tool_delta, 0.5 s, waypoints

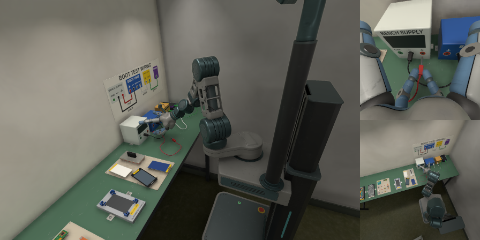R -203 573 921, -77 62 15, 61 65 46, 128, tips 0 -126 136, 126 0 136, 0 21 160, -16 0 160. Base. Camera 635, -4 49 87, 100 9 0

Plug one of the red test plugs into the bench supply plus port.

R502498503500501500486t500500500i500500500m500487494r513500494
